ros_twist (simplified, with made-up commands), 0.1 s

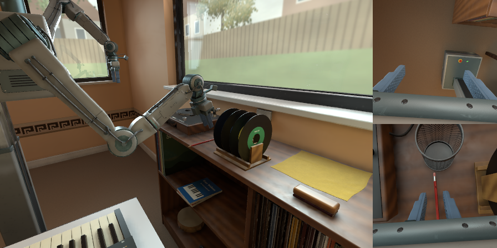R 685 -314 87, 37 0 -93, 0 -100 0, 30. L 450 379 266, 0 0 -100, 0 -100 0, 110. Camera 165 -982 355, 49 82 -30, 85 -53 -3

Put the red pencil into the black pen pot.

right_twist: {linear: {x: 0.099, y: 0.003, z: -0.129}, angular: {x: 0.00, y: 0.10, z: -0.09}}
right_gripper: {position: 0.030}
left_twist: {linear: {x: 0.000, y: 0.000, z: 0.000}, angular: {x: 0.00, y: 0.00, z: 0.00}}
left_gripper: {position: 0.110}
